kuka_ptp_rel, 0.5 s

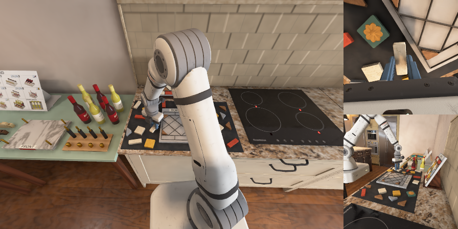R joints -26 30 116 0 34 61, 487 206 961, 1 0 -100, -57 -82 0, 23. Torso joints 574. Base. Camera 1 144 1603, 66 -5 -75, -8 -100 0

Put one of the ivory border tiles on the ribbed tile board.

PTP_REL {A1 11.04, A2 0.75, A3 -4.06, A4 0.50, A5 3.39, A6 16.89}
GRIP(0.1)
